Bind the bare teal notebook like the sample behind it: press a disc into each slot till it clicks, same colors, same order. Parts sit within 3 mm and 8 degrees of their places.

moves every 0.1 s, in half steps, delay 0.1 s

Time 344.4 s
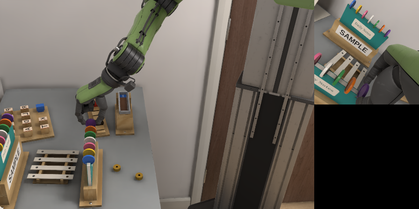C533 R462657469496600502401496485016t515525624i515566626m506545563r489543556e511587540

R500510500m500500502r501499502
Rt500506499m500500503
R500502500i501494499r500499502
R500502500500500500500t501505499
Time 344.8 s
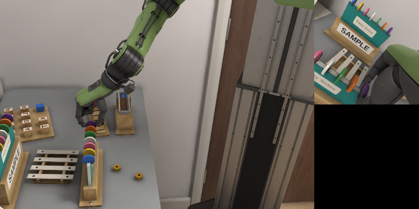C533 R462658469496600502401497485016t514524624i515567626m506544565r490542558e512588539

Ri501495499m500500501
Rt500504499i500496499
R500500500t500501500i500499500
R500498500t500499500i500501500m500500499
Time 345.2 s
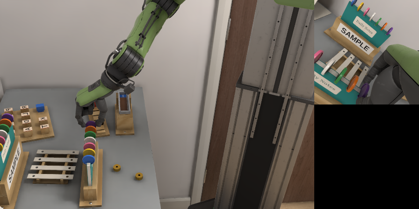C533 R462659469496600502401497485016t514524624i515567626m506544566r490542559e512588539

R500494500t500498500i500502500
R500490500499500501500t500497500i500503500
R500488500t500496500i500503500
R500490500t500499500i500504500m500499504r500499502
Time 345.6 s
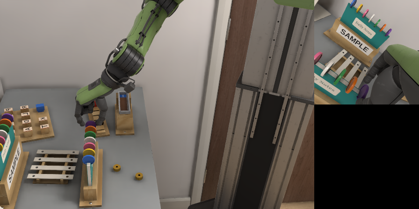C533 R461657469496600502401496485021t514522624i515570626m506544565r490542559e511588540

R500494500t501501500i500502499m500500506r500499505
Rm500500506r500499505
Rm500500504r500500504
Ri500499500m500500502
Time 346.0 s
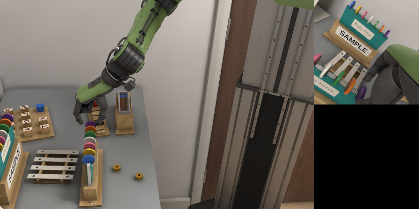C533 R461656469495600502401496485021t515522624i515572625m506544572r490540564e511587540

R500498500500500500500m500500502r500500502
hold
Rt500503500i500497500
Rt500504500i500495500
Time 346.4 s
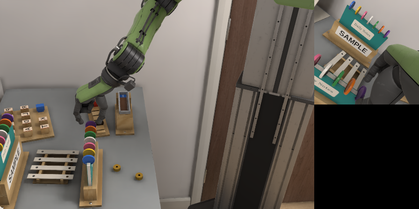C533 R461656469495600502401495485021t515522624i515572625m507544574r490540566e511587540

Rt500504500
Rt500504500i500495500
Rt500504500i500495500
Rt500504500i500495500
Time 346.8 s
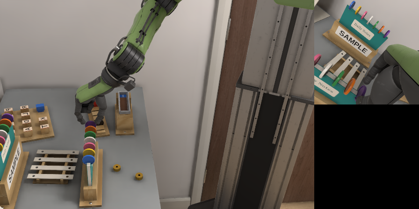C533 R461656469495600502401495485013t515527624i515566625m507544574r490540566e511587540

Rt500504500i500495500
Rt500502499i500497499
R500502500t500506498i501493498m500500499r500500498
Rm500500497r500500497
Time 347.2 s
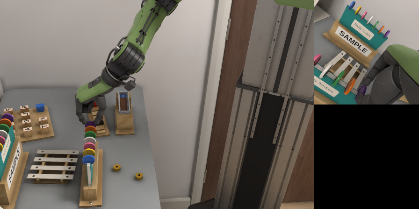C533 R461656469495600502401495485009t515529624i515563625m507544574r490540566e511587540

R500500500t501508498i501493498r500500497
Rt501507499m500500497r500500497
R500502500r500501498
R499508501m500500498
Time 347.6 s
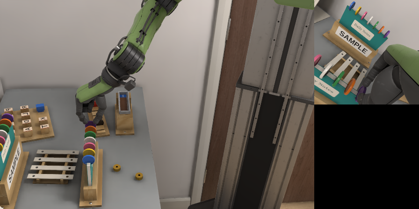C533 R462656469495600502401495485006t515531624i516560625m507544570r490540562e511587540

R496512501501500499500
R494516503
R496520504
R494520506
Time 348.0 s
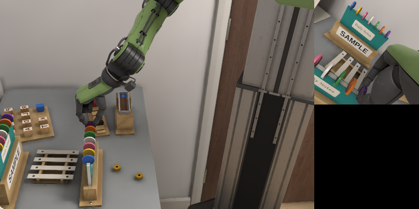C533 R462656468495600502401495485007t514531624i516561625m507544569r490541561e511587539

hold
hold
R494520506t501503499i501497499
R497520506501502496500t500501500i500499500
Rt500499500i500501500
